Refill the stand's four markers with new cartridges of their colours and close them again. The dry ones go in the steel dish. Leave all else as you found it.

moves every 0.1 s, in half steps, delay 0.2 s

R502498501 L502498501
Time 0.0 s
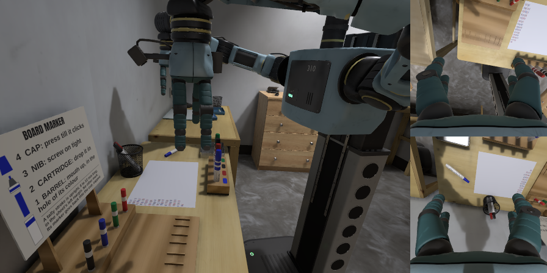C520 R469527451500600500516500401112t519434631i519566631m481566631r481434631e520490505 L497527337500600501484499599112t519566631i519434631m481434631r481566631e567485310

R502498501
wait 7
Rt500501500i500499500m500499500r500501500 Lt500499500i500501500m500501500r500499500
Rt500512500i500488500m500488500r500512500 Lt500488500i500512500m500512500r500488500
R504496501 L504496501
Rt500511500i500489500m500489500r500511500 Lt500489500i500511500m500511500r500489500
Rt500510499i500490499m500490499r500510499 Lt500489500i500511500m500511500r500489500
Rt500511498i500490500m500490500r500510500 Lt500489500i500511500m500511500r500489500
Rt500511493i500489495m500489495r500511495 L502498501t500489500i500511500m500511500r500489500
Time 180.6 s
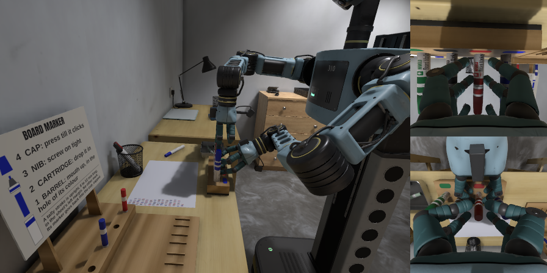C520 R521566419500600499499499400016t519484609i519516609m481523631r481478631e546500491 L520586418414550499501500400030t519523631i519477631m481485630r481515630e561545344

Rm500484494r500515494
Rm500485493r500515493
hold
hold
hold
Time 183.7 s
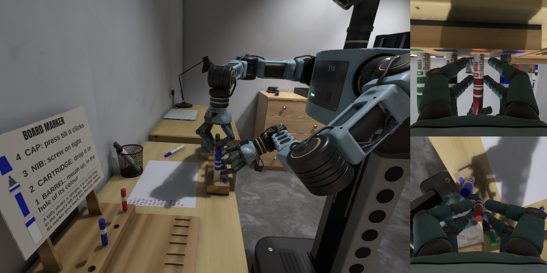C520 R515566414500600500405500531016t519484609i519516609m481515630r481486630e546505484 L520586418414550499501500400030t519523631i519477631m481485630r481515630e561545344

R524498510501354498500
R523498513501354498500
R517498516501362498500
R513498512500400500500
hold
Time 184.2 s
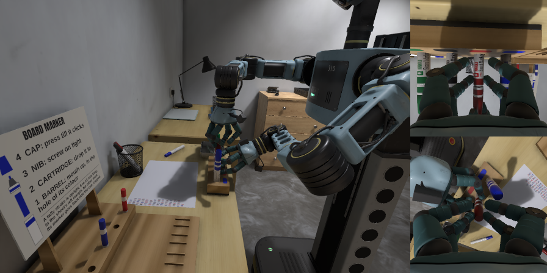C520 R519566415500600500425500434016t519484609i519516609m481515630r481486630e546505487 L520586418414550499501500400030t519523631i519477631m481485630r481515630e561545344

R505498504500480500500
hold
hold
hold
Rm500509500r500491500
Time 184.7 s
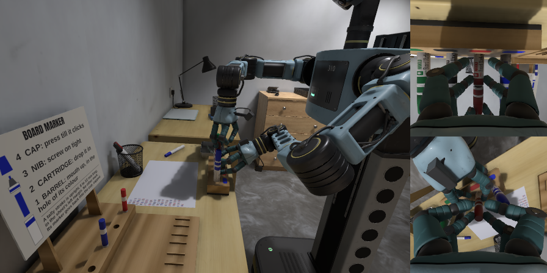C520 R520566417500600500451500413016t519484609i519516609m481515630r481486630e546506489 L520586418414550499501500400030t519523631i519477631m481485630r481515630e561545344

Rm500508499r500493498
Rm500507498
Rm500507500r500492500
R502500501m500503501r500496502
Rm500501502r500498502
Rm500499502r500501502
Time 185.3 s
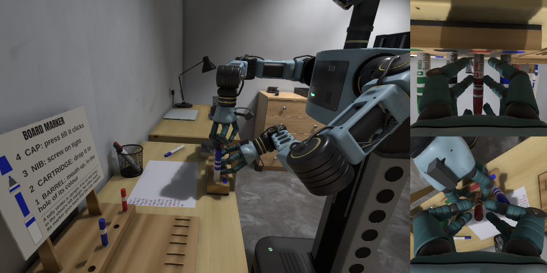C520 R520566417500600500451500413016t519484609i519516609m481522629r481479628e546505489 L520586418414550499501500400030t519523631i519477631m481485630r481515630e561545344

hold
hold
R498498495500546500500
R492498488500592500500
R486500486500630500500
R484500487500642500500
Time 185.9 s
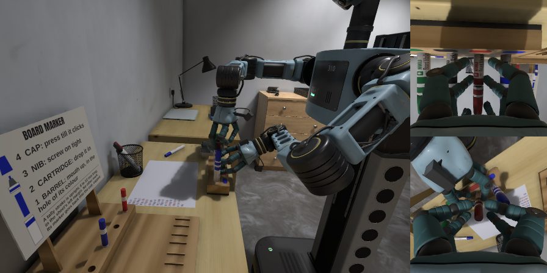C520 R520566416500600500435500424016t519484609i519516609m481523631r481477631e546506488 L520586418414550499501500400030t519523631i519477631m481485630r481515630e561545344

R481500493500646500500
R479498498500646500500
R479498504499646502500
R480498507499646502500e500492496 Le498500499
R482498512499646502500
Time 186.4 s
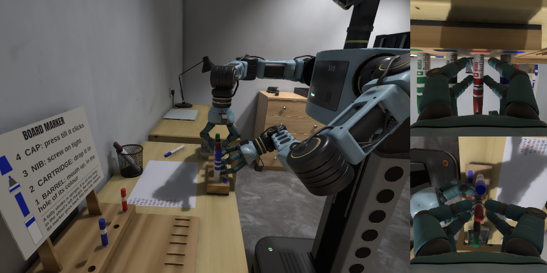C520 R516566414501600500400501505016t519484609i519516609m481523631r481478631e546506484 L520586418414550499501500400030t519523631i519477631m481485630r481515630e561545344

R483498515500646500500
R486498518500646500500
R492500520500638500500
R496500516500600500500
R500500511500556500500
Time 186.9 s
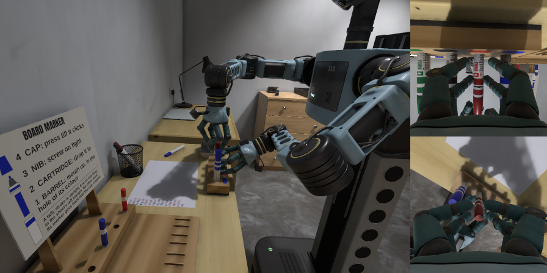C520 R512566417501600500453500588016t519484609i519516609m481523631r481478631e546505485 L520586418414550499501500400030t519523631i519477631m481485630r481515630e560545344

hold
hold
R502498501
hold
Rm500491501r500509500
Rm500484495r500516495
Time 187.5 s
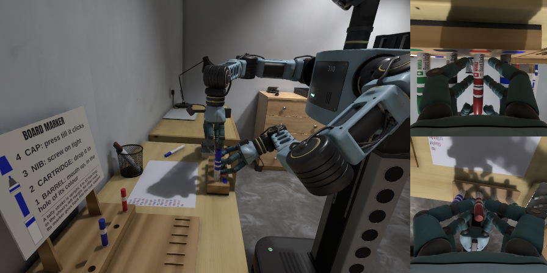C520 R511566418501600500486500599016t519484609i519516609m481523631r481478631e546504487 L520586418414550499501500400030t519523631i519477631m481485630r481515630e560545344

Rm500484495r500516495
Rm500484494r500515494
Rm500485493r500515493
hold
hold
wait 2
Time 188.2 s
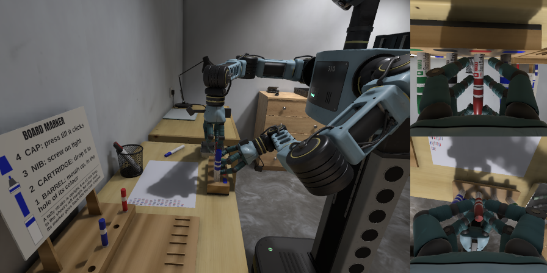C520 R511566418500600500486500599016t519484609i519516609m481515630r481486629e546504487 L520586418414550499501500400030t519523631i519477631m481485630r481515630e560545344

hold
R505498493502454501500
R508498486502408501500
R512498481502370501500
R516498481501358503500
R521498485499354502500
R523498490500352500500
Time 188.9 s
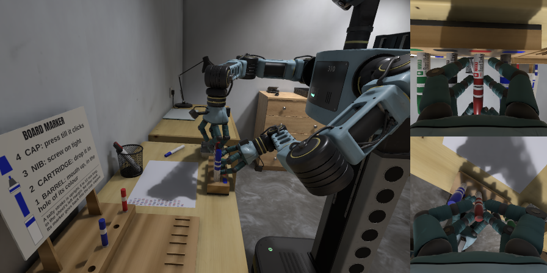C520 R513566416500600501433499574016t519484609i519516609m481515630r481486629e546505484 L520586418414550499501500400030t519523631i519477631m481485630r481515630e560545344

R526498495502352501500
R526498500502354501500
R525496503502354501500
R525494508503354499500
R523492513503354499500
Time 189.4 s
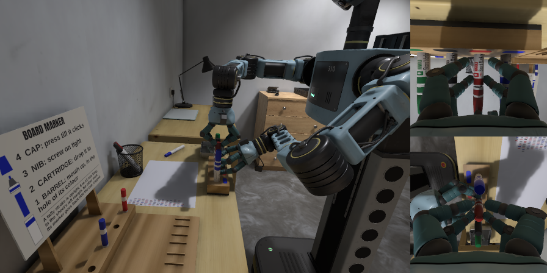C520 R517566414498600501401498490016t519484609i519516609m481515630r481486629e546505485 L520586418414550499501500400030t519523631i519477631m481485630r481515630e560545344

R519492516501360498500
R512494513500400500500
R508496507500444500500
hold
R502500501
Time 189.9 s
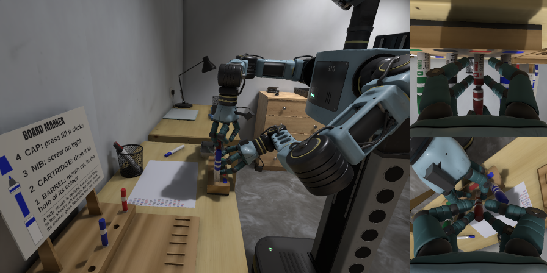C520 R520565417498600500450499414016t519484609i519516609m481515630r481486629e546504489 L520586418414550499501500400030t519523631i519477631m481485630r481515630e560545344

hold
hold
hold
Lm500495500r500505500
Lm500491499r500509499
Lm500493499r500507499
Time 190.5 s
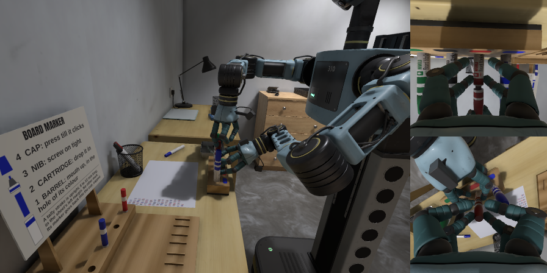C520 R520565417498600500451499413016t519484609i519516609m481515630r481486629e546504489 L520586418414550499501500400030t519523631i519477631m481485630r481515630e560545344

Lm500491499r500509499
Lm500497501r500503501
Lm500500501r500500501
Lm500502502r500498502
Lm500502501
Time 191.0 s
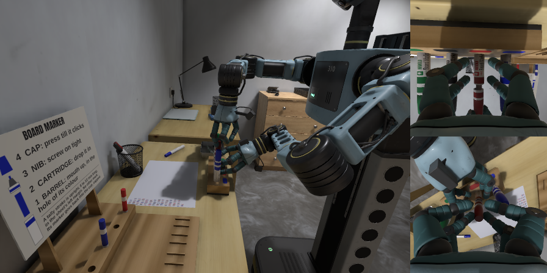C520 R520565417498600500451499413016t519484609i519516609m481515630r481486629e546504489 L520586418414550499501500400030t519523631i519477631m481475630r481525630e560545344

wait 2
R502486501
R502470501
R502454501
R504446501 L502498501
R499450502500506500500 L504488501
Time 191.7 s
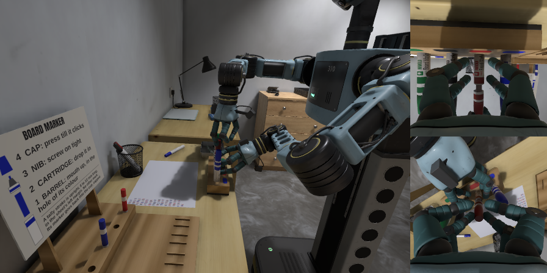C520 R520563417498600500451499413016t519484609i519516609m481515630r481486629e546504489 L520586418414550499501500400030t519523631i519477631m481477631r481523631e560545344

R494458504501514498500 L504478501497502501500
R478456513501526498500 L504472501
R461448523501536498500 L501474503
R438436538500544500500
R422430549500548500500
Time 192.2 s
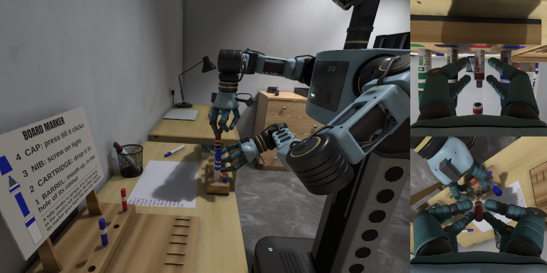C520 R518553418499600500444500417016t519484609i519516609m481515630r481486629e546499489 L520583418413550500500499400030t519523631i519477631m481477631r481523631e560544344

R414428554500550500500 L502496501
R413432556500550500500
R419440552500548500500
R425448548500544500500
R436456541500538500500
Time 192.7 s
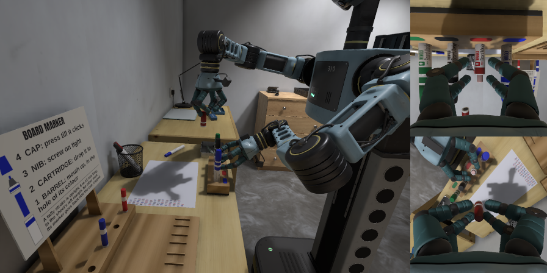C520 R502539427500600500419500441016t519484609i519516609m481515630r481486629e547493488 L520581419413550500500499400030t519523631i519477631m481477631r481523631e560544344

R445464536499532502500
R459472527501522503500
R474482517501516503500
R487490510
hold
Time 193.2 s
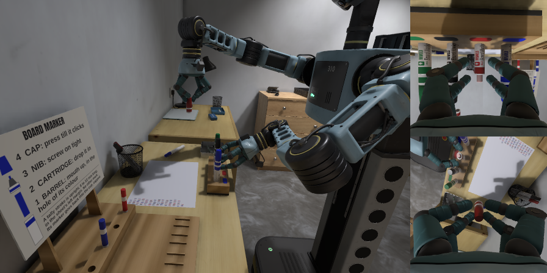C520 R490531435501600500408501462016t519484609i519516609m481515630r481486629e548490482 L520581419413550500500499400030t519523631i519477631m481477631r481523631e560544344

hold
hold
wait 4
Lm500503501r500497501
Lm500507498r500493498
Lm500507498r500493498
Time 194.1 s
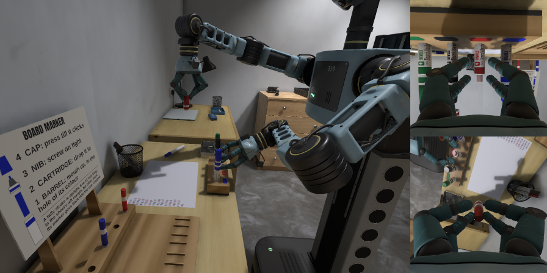C520 R488531435500600500407500464016t519484609i519516609m481515630r481486629e548490482 L520581419413550500500499400030t519523631i519477631m481478631r481523631e560544344

Lm500507498r500493498
Lm500507498r500493498
Lm500507498r500493498
Lm500507497r500493497
Lm500507497r500493497
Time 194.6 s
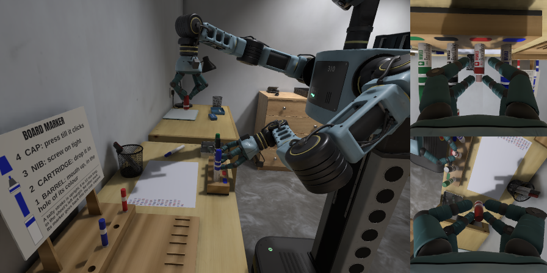C520 R488531435500600500407500464016t519484609i519516609m481515630r481486629e548490482 L520581419413550500500499400030t519523631i519477631m481487629r481514629e560544344

hold
hold
L502486501
L502470501
L502444501
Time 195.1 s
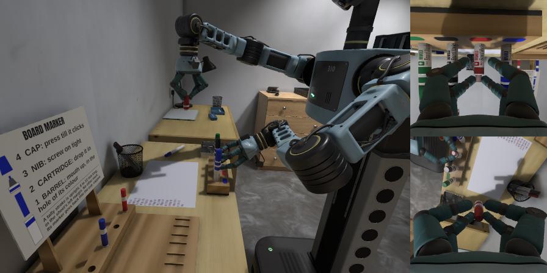C520 R488531435500600500407500464016t519484609i519516609m481515630r481486629e548490482 L520581419413550500500499400030t519523631i519477631m481488628r481512628e560544344

L502424501
L502412501e481472499
L502412501e478468502
L500424500500502500500
L499440502500504500500
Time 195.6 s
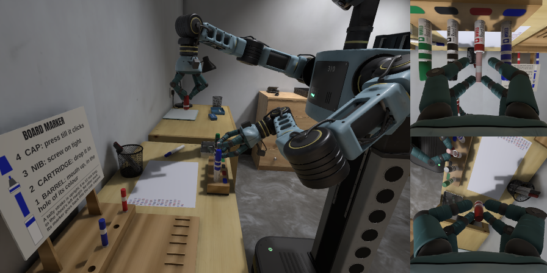C520 R488531435500600500407500464016t519484609i519516609m481515630r481486629e548490482 L520567419414550500500499400030t519523631i519477631m481488628r481512628e557540343

L491456505497510497500
L481468516497516492500
L458474539494526489500
L444476564493532484500
L438482591491538484500
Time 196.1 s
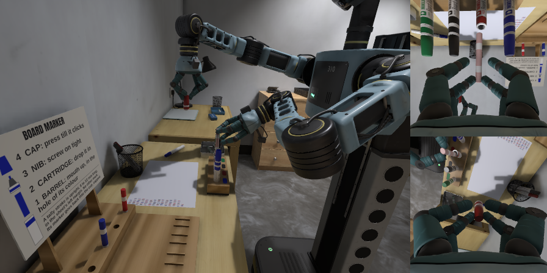C520 R488531435500600500407500464016t519484609i519516609m481515630r481486629e548490482 L518558420415553505493498400030t519523631i519477631m481488628r481512628e555536343

L445488611490542481500
L463498625491546479500
L483506629491546479500
L505518627491546479500
L521528620491546479500
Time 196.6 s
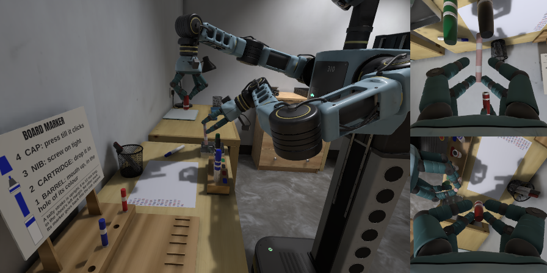C520 R488531435500600500407500464016t519484609i519516609m481515630r481486629e548490482 L507556440427564522467494406030t519523631i519477631m481488628r481512628e549530351

L537540612491548479500
L546550600491548479500
L550556585493544480500
L547556571492540482500
L541552553493534484500
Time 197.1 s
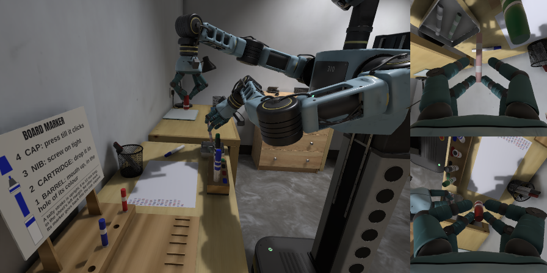C520 R488531436500600500407500464016t519484609i519516609m481515630r481486629e548490482 L513565465449577539436496423030t519523631i519477631m481488628r481512628e547530369

L534544539494530487500e502504527
L524532527496522490500
L515520517499514493500
L510510508
hold
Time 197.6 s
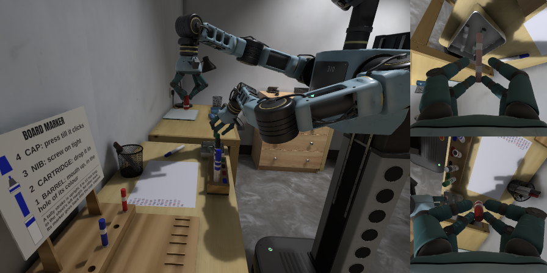C520 R488531436500600500407500464016t519484609i519516609m481515630r481486629e548490482 L519573474464582544422500437030t519523631i519477631m481488628r481512628e547531374

L504502500500502500500
L503500499
hold
hold
L500512500
L500524500
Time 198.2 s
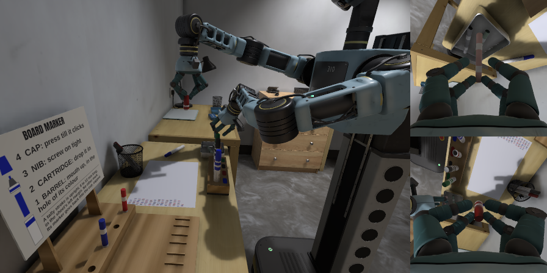C520 R488531436500600500407500464016t519484609i519516609m481515630r481486629e548490482 L520574474466583545421500439030t519523631i519477631m481488628r481512628e547531374

L500538500
L499544502498500499500
L491542512
L481536525
L473534536
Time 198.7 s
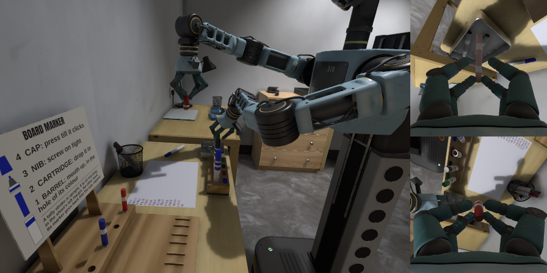C520 R488531436500600500407500464016t519484609i519516609m481515630r481486629e548490482 L519580475466583544421500439030t519523631i519477631m481488628r481512628e548534375

L470538542
L471542540
L474544537
L480536529
L487528521
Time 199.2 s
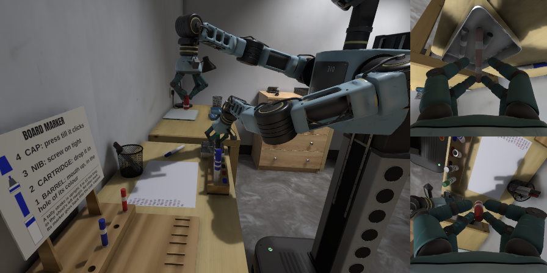C520 R488531436500600500407500464016t519484609i519516609m481515630r481486629e548490482 L514589482466584544421500439030t519523631i519477631m481488628r481512628e551536385

hold
L499506504
hold
hold
hold
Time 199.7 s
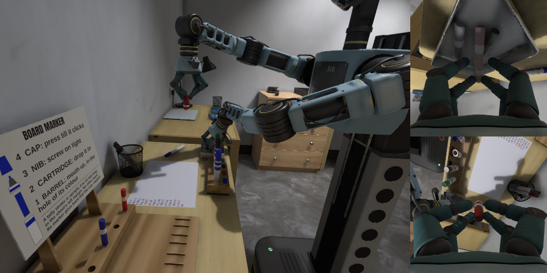C520 R488531436500600500407500464016t519484609i519516609m481515630r481486629e548490482 L511593485466583544421500439030t519523631i519477631m481488628r481512628e553536389

Lm500497499r500503499
hold
hold
Lm500497500r500503500
Lm500493502r500507502
hold
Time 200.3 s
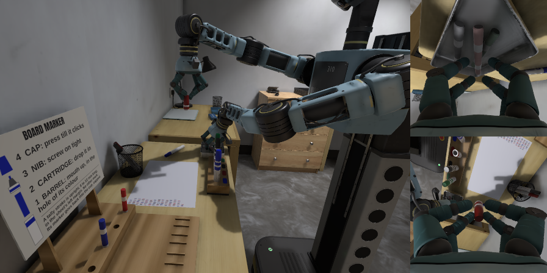C520 R488531436500600500407500464016t519484609i519516609m481515630r481486629e548490482 L511593485466583544421500439030t519523631i519477631m481486627r481514627e553536389

Lm500496502
Lm500498501r500503501
Lm500498501r500502501
Lm500498501r500501501
Lr500501501
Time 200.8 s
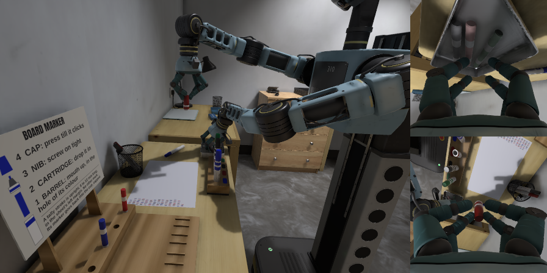C520 R488531436500600500407500464016t519484609i519516609m481515630r481486629e548490482 L511593485466583544421500439030t519523631i519477631m481480629r481521629e553536389

Lm500499501r500501501
Lm500499501
hold
L503494499
L503484499
L500474494501496503500
L500466489502490505500
L497458475503486508500
L491446453505482509500
